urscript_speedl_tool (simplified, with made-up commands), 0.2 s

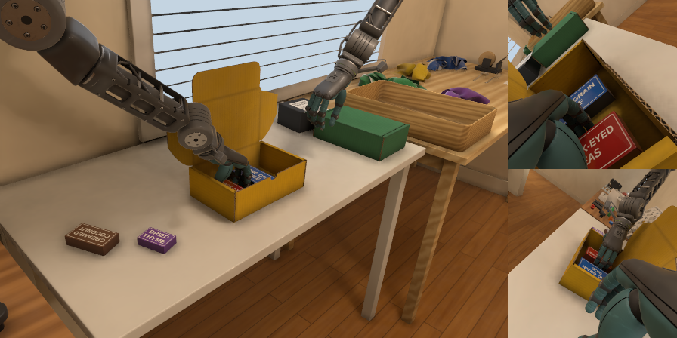R 212 402 1072, -6 100 -3, -76 -7 -64, 29, tips 15 25 124, 21 69 125, 4 69 125, -13 69 122. L -35 513 872, -6 100 6, -70 0 -71, 68, tips 15 -7 124, 21 -90 125, 4 -91 125, -13 -87 122. Base. Camera 1271, 2 46 89, 100 -4 0

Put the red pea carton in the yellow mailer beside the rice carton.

right: speedl(in_tool([0.000, 0.000, 0.000, 0.00, 0.00, 0.00]), a=5)
right: rq_move(177)
right: set_thumb([0.000, 0.000, 0.000])
right: set_index([0.000, 0.000, 0.000])
right: set_middle([0.000, 0.000, 0.000])
right: set_ring([0.000, 0.000, 0.000])
left: speedl(in_tool([-0.004, 0.002, -0.064, 0.00, 0.00, 0.00]), a=5)
left: rq_move(66)
left: set_thumb([0.000, 0.000, 0.000])
left: set_index([0.000, 0.000, 0.000])
left: set_middle([0.000, 0.000, 0.000])
left: set_ring([0.000, 0.000, 0.000])
set_base([0.000, 0.000, 0.00])
